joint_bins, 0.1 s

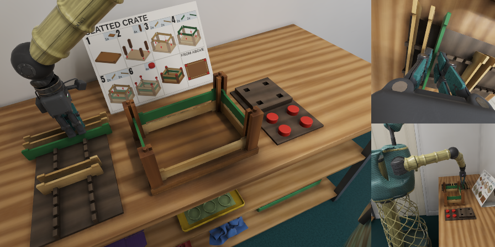R joints 98 -4 49 65 118 58 -18, 838 169 873, 0 0 -100, -97 26 -1, 16. Torso joints 755. Base. Camera 213 162 1361, 60 -37 -71, -60 -79 -9

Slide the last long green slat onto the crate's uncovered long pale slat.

126 128 127 127 127 127 128 37 128 128 128 128
